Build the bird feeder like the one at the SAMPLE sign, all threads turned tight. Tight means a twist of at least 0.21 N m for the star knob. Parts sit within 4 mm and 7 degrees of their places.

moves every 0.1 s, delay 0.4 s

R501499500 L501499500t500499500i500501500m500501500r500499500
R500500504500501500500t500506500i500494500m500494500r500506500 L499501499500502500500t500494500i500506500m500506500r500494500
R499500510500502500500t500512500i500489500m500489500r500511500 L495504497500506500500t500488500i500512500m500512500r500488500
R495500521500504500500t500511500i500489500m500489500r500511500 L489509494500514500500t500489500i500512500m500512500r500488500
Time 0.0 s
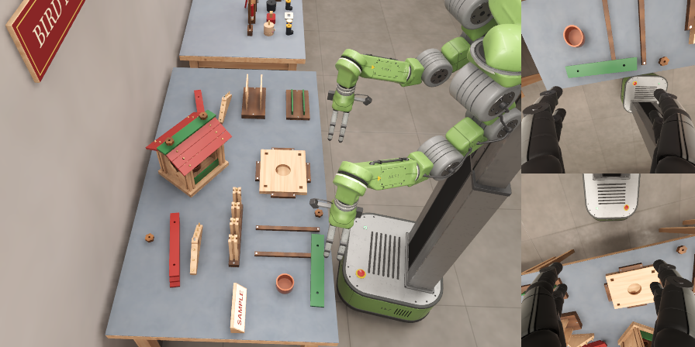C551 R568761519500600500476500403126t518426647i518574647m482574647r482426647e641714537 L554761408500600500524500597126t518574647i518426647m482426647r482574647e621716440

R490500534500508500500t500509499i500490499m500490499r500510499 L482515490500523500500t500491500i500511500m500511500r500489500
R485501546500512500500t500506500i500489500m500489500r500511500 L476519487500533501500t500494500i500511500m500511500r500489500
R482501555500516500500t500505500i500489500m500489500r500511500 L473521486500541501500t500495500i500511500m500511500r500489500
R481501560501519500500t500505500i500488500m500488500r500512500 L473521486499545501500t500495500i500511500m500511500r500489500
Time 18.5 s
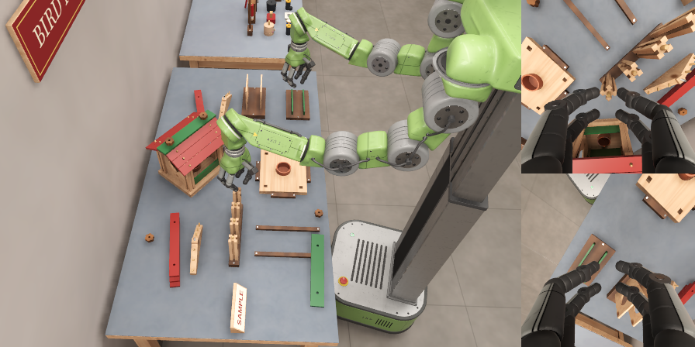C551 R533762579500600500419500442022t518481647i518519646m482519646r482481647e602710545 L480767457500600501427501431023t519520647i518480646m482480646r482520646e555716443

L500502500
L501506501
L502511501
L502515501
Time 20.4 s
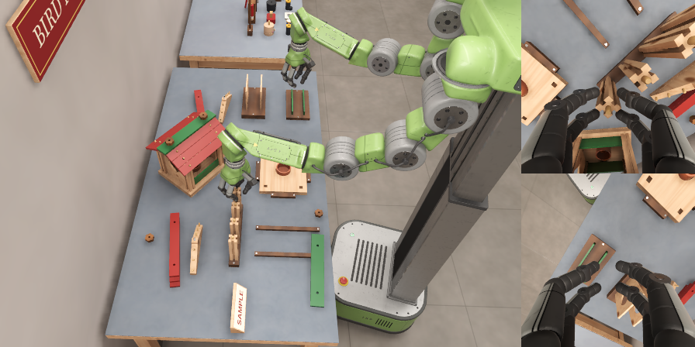C551 R533762579500600500419500442022t518481647i518519646m482519646r482481647e602710545 L480780457500600500427500431023t519519647i518480646m482480646r482519646e556721443

Lt500495500i500505500m500504500r500495500
Lt500495500i500505500m500504500r500495500
Lt500495500i500505500r500495500
Lt500498500i500502500m500504500r500495500
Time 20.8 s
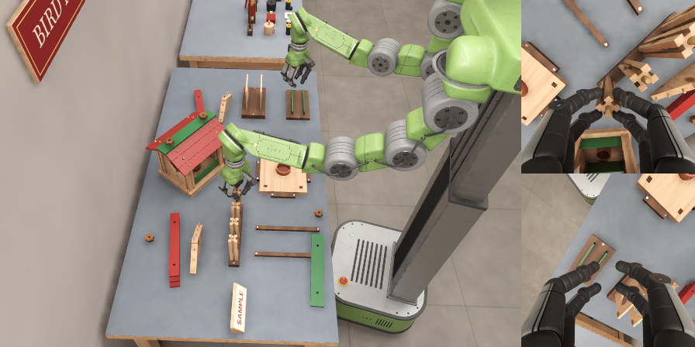C551 R533762579500600500419500442022t518481647i518519646m482519646r482481647e602710545 L480780457500600500427500431011t519512647i518485646m482484646r482514647e556721443

Lt500494497i500509496m500508497r500491496
Lt500488493i500519490m500518491r500482490
Lt500483490i500526485m500525486r500475485
Lr500477486
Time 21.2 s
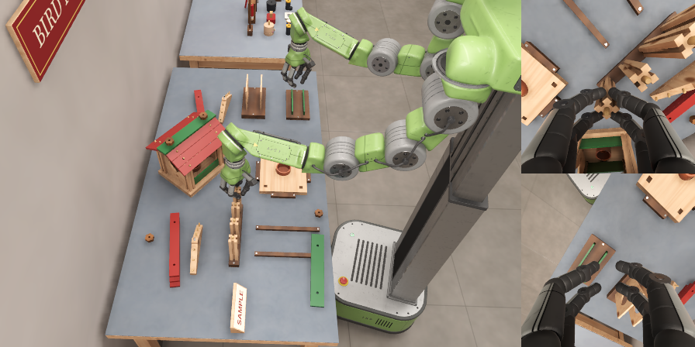C551 R533762579500600500419500442022t518481647i518519646m482519646r482481647e602710545 L480780457500600500427500431001t519507647i518489647m482488646r482509647e556721443

Li500524487m500523488
Lt498486492
hold
hold
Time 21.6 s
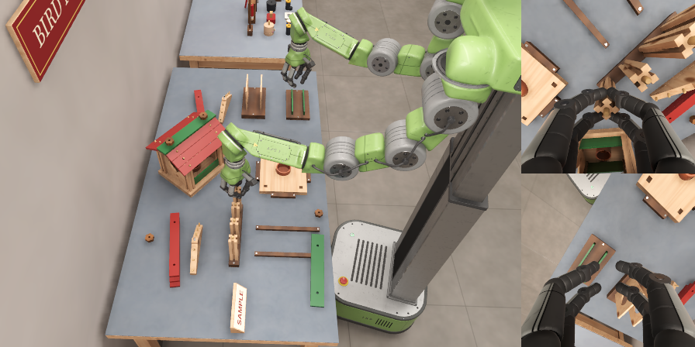C551 R533762579500600500419500442022t518481647i518519646m482519646r482481647e602710545 L480780457500600500427500431000t520504645i518492645m482490645r482506646e556721443

hold
L501496499
L501491499
L502484500
L503479502
L507476507
L513475513
L523478525
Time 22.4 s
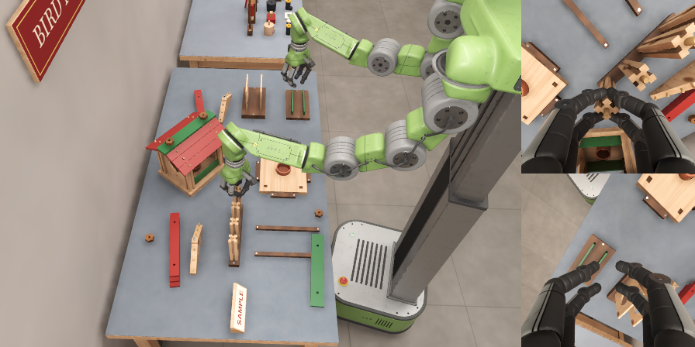C551 R533762579500600500419500442022t518481647i518519646m482519646r482481647e602710545 L480778457500600500427500431000t519504645i518492645m482491645r482506646e556721443

L531482535
L538488543
L542493546
L543497548
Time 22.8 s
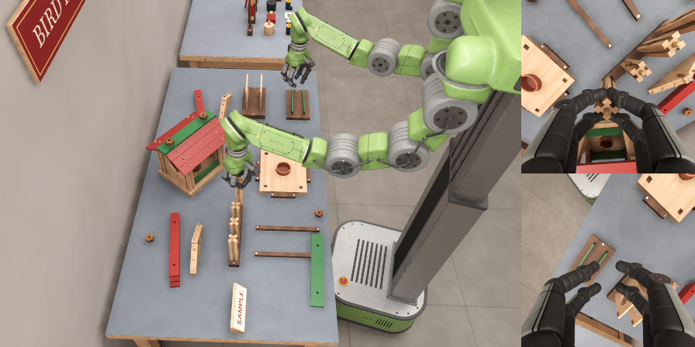C551 R533762579500600500419500442022t518481647i518519646m482519646r482481647e602710545 L482768460499600500427500431000t519504645i518492645m482491645r482506646e558719444

L543499549
L544501549
L544501549
L544502549
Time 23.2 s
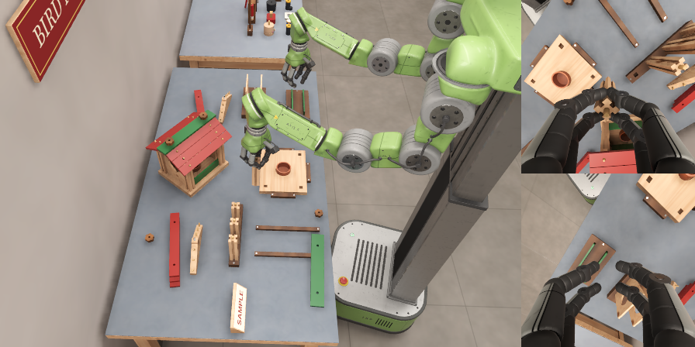C551 R533762579500600500419500442022t518481647i518519646m482519646r482481647e602710545 L498763478499600500427499431000t519504645i518492645m482491645r482506646e568719449

L543505548
L540509544
L535513538
L526518528i501523488m501522488r501478487
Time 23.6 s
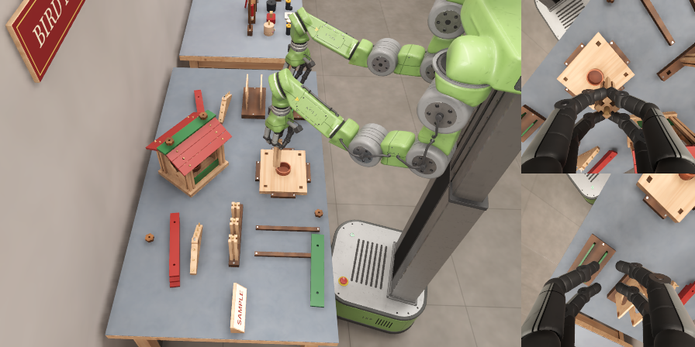C551 R533762579500600500419500442022t518481647i518519646m482519646r482481647e602710545 L516763499499600500427499431000t520504645i518492645m482491645r482506645e578719455

L517520518501500499500
L509518508
L503512502
L502506499
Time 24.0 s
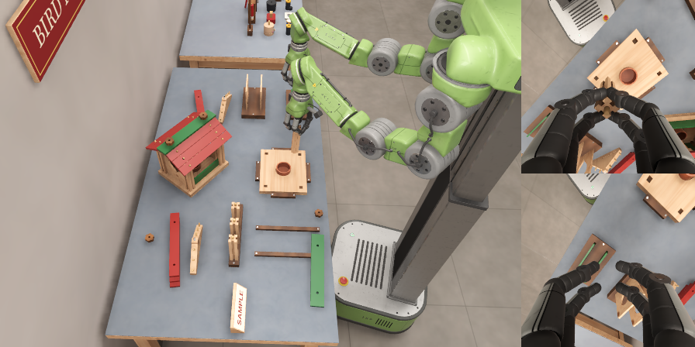C551 R534762579500600500419500442022t518481647i518519646m482519646r482481647e602710545 L533767518499600499427499431000t520504645i518492645m482491645r482506645e583719461

hold
hold
Lt498487493i501523487m501522488r501478487
Li501523487m501522488r501478487
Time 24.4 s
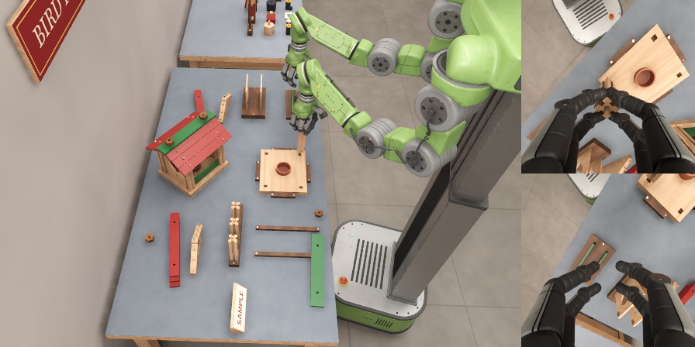C551 R533762579500600500419499442022t518481647i518519646m482519646r482481647e602710545 L538774523500600500427500431000t520504645i518492645m482491645r482506645e584721462

L500500499i501523488m501522488r501478487
Li501523488m501522488r501478487
Li501523487m501522488r501478487
Li501523487m501522488r501478487
Li501523487m501522488r501478487
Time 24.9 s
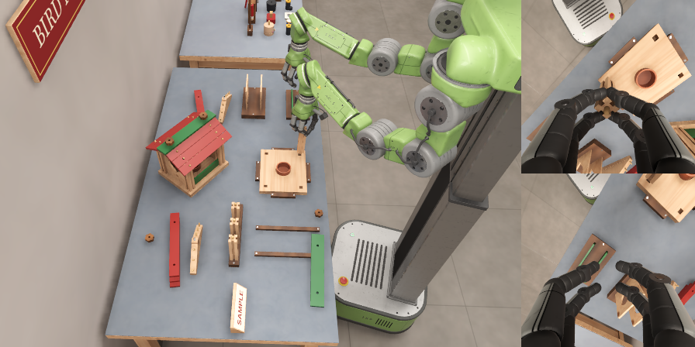C551 R533762579500600500419499442022t518481647i518519646m482519646r482481647e602710545 L538774523500600500427500431000t520504645i518492645m482491645r482506645e585721462

Li502523487m502522488r502478487
L501499499i502523487m502522488r502478487
Li502523487m502522488r502478487
Li502523487m502522488r502478487
Li502523487m502522488r502478487
Li502523487m502522488r502478487
Li502523487m502522488r502478487
Li502523487m502522488r502478487
Li502523487m502522488r502478487
L500501498i502523487m502522488r502478487
L500502497500499500500i502523487m502522488r502478487
L501501497t497487493i502523487m502522488r502478487
L501501498i502523487m502522488r502478487
L501502499i502523487m502522488r502478487
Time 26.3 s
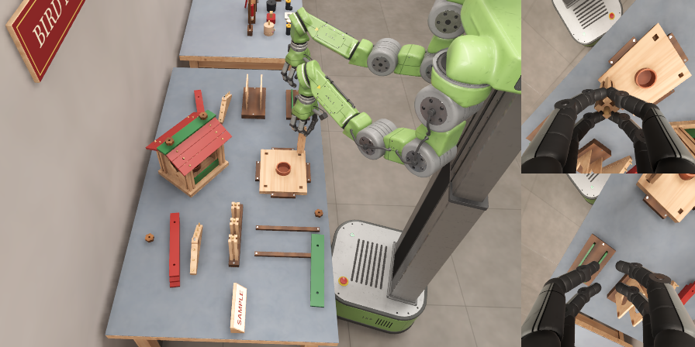C551 R533762579500600500419499442022t518481647i518519646m482519646r482481647e602710545 L538775523500600500427500431000t520504645i518492645m482491645r482506645e584721462

L501503499i502523487m502522488r502478487
L501504499i502523487m502522488r502478487
L500504499i502523487m502522488r502478487
L500504499i502523487m502522488r502478487
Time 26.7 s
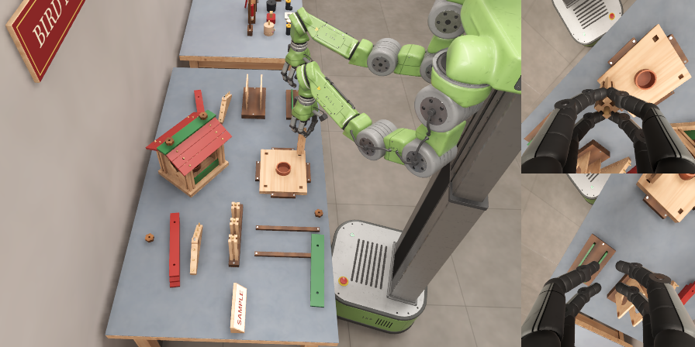C551 R533762579500600500419499442022t518481647i518519646m482519646r482481647e602710545 L538776523500600500428500431000t519504645i518492645m482491645r482506645e585722462

L501504499i502523487m502522488r502478487
L501505498i502523487m502522488r502478487
L501504499i502523487m502522488r502478487
L501502499i502523487m502522488r502478487
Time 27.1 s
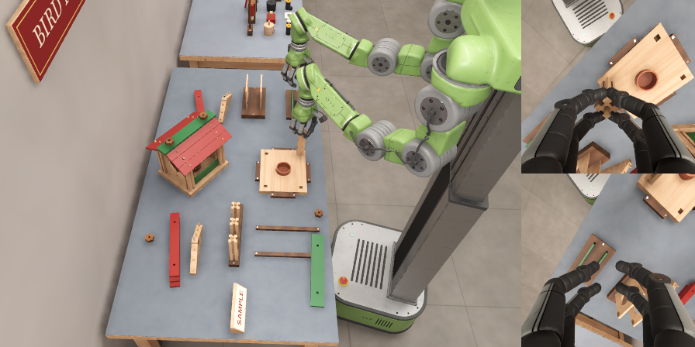C551 R533762579500600500419499442022t518481647i518519646m482519646r482481647e602710545 L538778523500600500428500431000t519504645i518492645m482491645r482506645e585722462

Li502523487m502522488r502478487
Li502523487m502522488r502478487
Li502523487m502522488r502478487
Lt498490495i502518491m502517491r502483491
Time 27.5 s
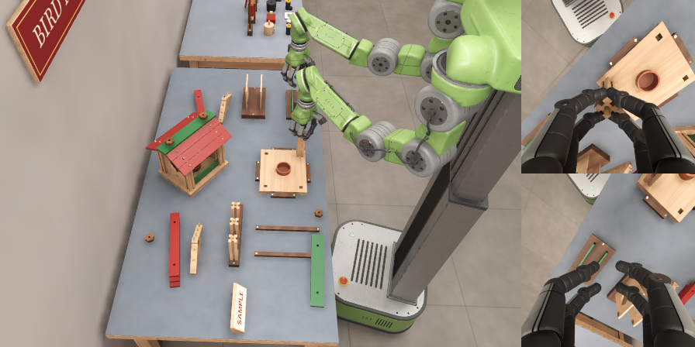C551 R533762579500600500419499442022t518481647i518519646m482519646r482481647e602710545 L538780523500600500428500431000t519504645i518492645m482491645r482506645e585723461

Lt499497498i501506497m501506497r501494497
L501501499500501500500t500501500i500499500m500499500r500501500
Lt500501500m500499500r500501500
L501501499500500500500t500502500i500498500m500498500r500501500
Lt500502500i500498500m500498500r500502500
Lt499507500i500495500m500494500r500506500
Lt499512500i500490500m500489501r500511500
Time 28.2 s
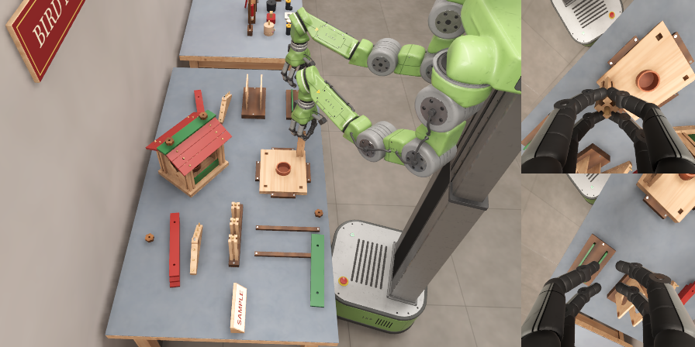C551 R533762579500600500419499442022t518481647i518519646m482519646r482481647e602710545 L538780523500600500427500431000t520505645i518491645m482490645r482507646e585723461

Lm500491501r500510500
Lt500506501i500496501m500496501r500506501
L501498499m500501501
L501493499t500500501
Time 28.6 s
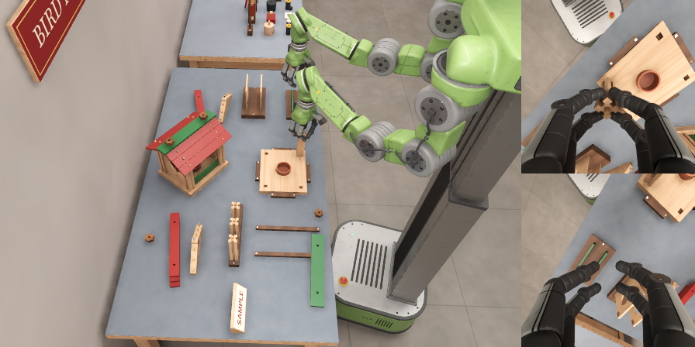C551 R533762579500600500419499442022t518481647i518519646m482519646r482481647e602710545 L538780523500600500427500431005t519509646i518488646m482487645r482510646e585723461

L500487498
L499480497
L497475493500502500500
L490474484500506500500
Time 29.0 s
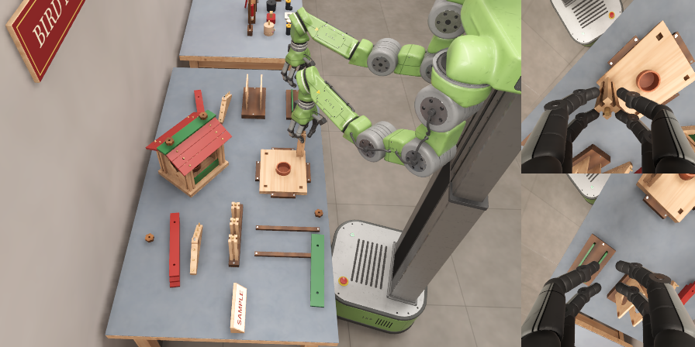C551 R533762579500600500419499442022t518481647i518519646m482519646r482481647e602710545 L538780523500600500427500431023t519519646i518480647m482479647r482519647e585723461

L482476473500511500500
L474482461500518500500
L468488452499523500500
L465492448499527500500
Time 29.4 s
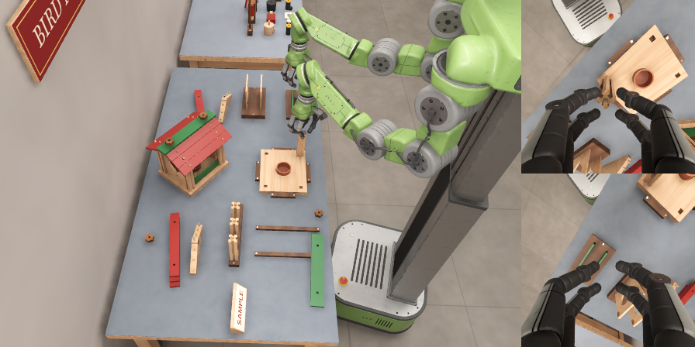C551 R533762579500600500419499442022t518481647i518519646m482519646r482481647e602710545 L537772522500600500427500432022t519519647i518481647m482481647r482519647e584721461

L464494447499531500500
L463496446500534500500
L463496446500535501500
L463496446499535501500
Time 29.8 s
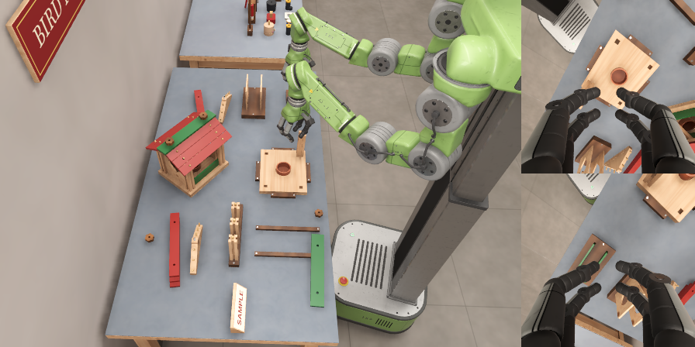C551 R534762579500600500419499442022t518481647i518519646m482519646r482481647e602710545 L526764506500600500412500453021t519519647i518481647m482481647r482519647e582719455

L463496446499536501500e477498488
L463497446499534501500e476496487
L463498447499532501500
L465501449499528501500
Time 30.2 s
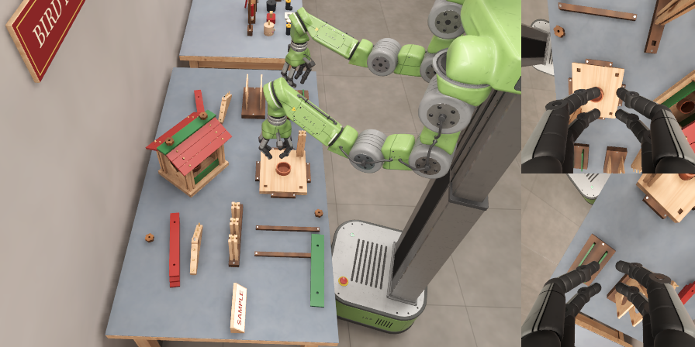C551 R533762579500600500419499442022t518481647i518519646m482519646r482481647e602710545 L509762483500600501400500500021t519519647i518481647m482481647r482519647e575721449

L467504453500524501500
L474510463500517501500
L482513473499511501500
L491514485499506501500
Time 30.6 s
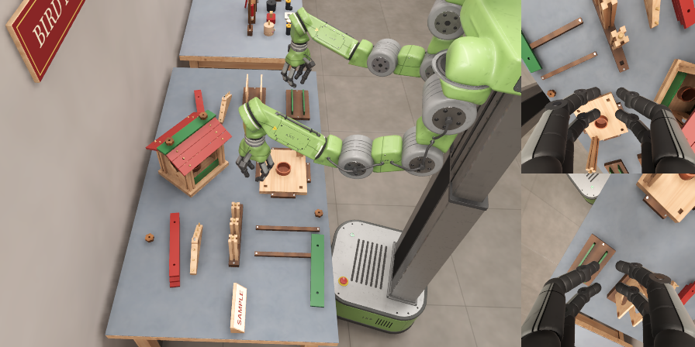C551 R533762579500600500419500442022t518481647i518519646m482519646r482481647e602710545 L493761460501600500413500549021t519519647i518481647m482481647r482519647e565720443

L497511495
L500506500
L501501501500500501500
hold
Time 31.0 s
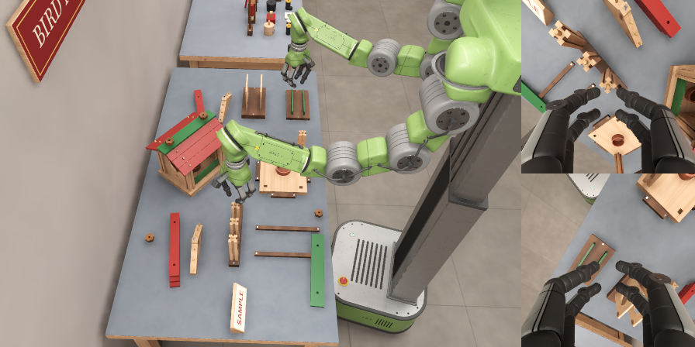C551 R533762579500600500419500442022t518481647i518519646m482519646r482481647e602710545 L480765443501600500430500571021t519519647i518481647m482481647r482519647e555720437

L501499500
hold
L501502500
L501506500500501500500
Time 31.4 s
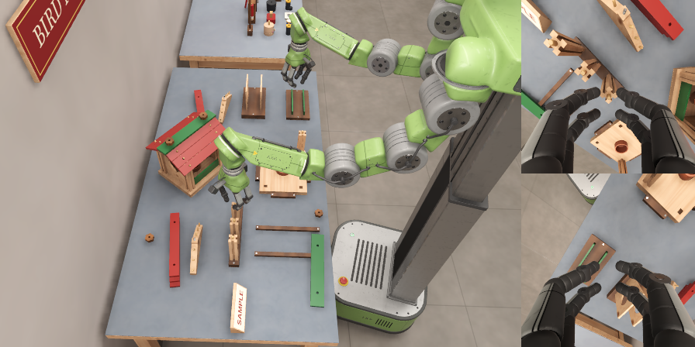C551 R533762579500600500419500442022t518481647i518519646m482519646r482481647e602710545 L479769442500600500431500573021t519519647i518481647m482481647r482519647e555721437

L501511501
L501516501
L501516500500500501500
L501513500
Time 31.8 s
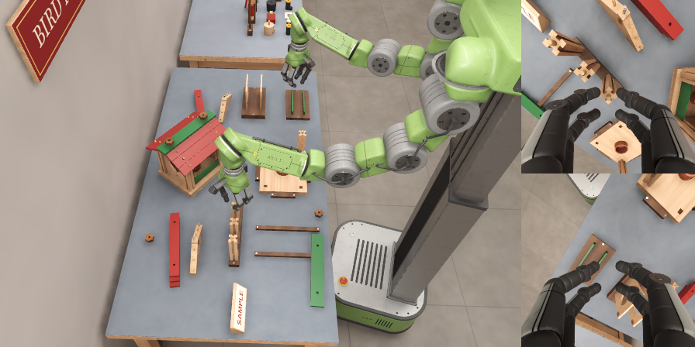C551 R533762579500600500419500442022t518481647i518519646m482519646r482481647e602710545 L479770442500600500431500573021t519519647i518481647m482481647r482519647e555721437

L501507500
L502502500
hold
hold
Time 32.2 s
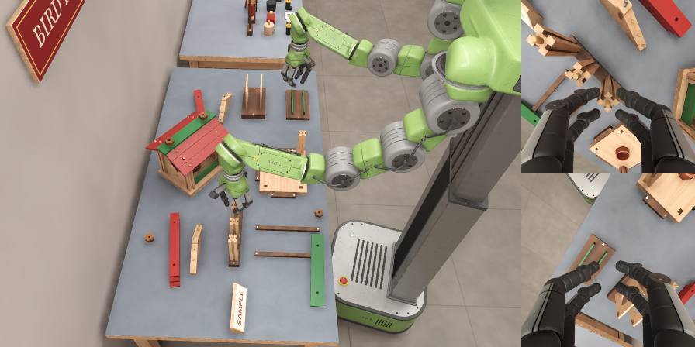C551 R533762579500600500419500442022t518481647i518519646m482519646r482481647e602710545 L479776442500600500432500573021t519519647i518481647m482481647r482519647e555725437

hold
hold
hold
hold
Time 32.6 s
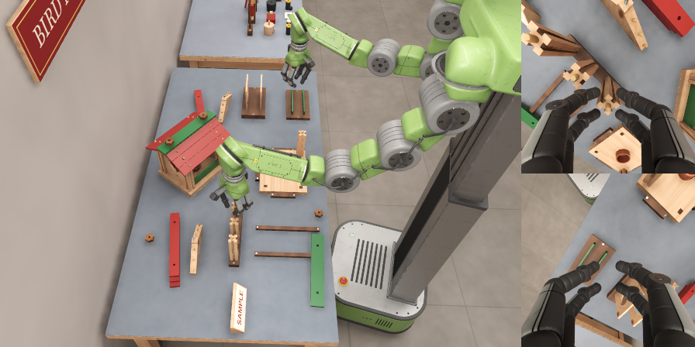C551 R533762579500600500419500442022t518481647i518519646m482519646r482481647e602710545 L479778442500600500432500573021t519519647i518481647m482481647r482519647e556727437

L502499500
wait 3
L501501500
L501502500500499500500
L501503500500498500500
